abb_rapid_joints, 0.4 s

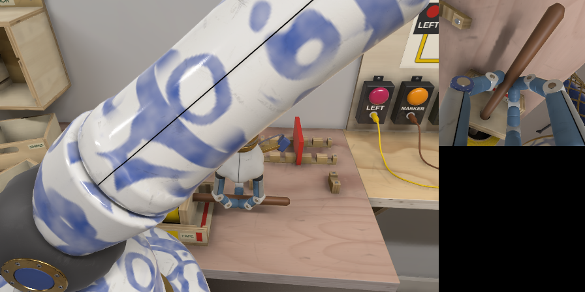R joints 85 48 68 138 -72 43 -144, 348 -133 66, 7 3 -100, -100 -1 -7, 9, tips 0 -20 145, 5 7 141, -5 7 141. Torso joints 554. Base. Camera -113 -163 527, 81 11 -58, 11 -99 -4
MoveAbsJ [85.4,47.7,67.6,137.9,-71.7,42.5,-144.0], vmax, fine, tool0;
g_MoveTo 9.1;
Set_thumb [0.0,-19.8,145.4];
Set_index [5.4,7.1,140.6];
Set_middle [-5.5,7.0,140.7];
Set_torso [553.8];
Set_base [0.0,0.0,0.0];

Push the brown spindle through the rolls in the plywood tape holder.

MoveAbsJ [79.6,46.2,68.2,141.2,-73.5,41.0,-134.3], vmax, fine, tool0;
g_MoveTo 8.9;
Set_thumb [0.0,6.9,130.4];
Set_index [-13.2,-7.8,125.0];
Set_middle [13.4,-7.9,124.9];
Set_base [-0.1,0.1,0.0];
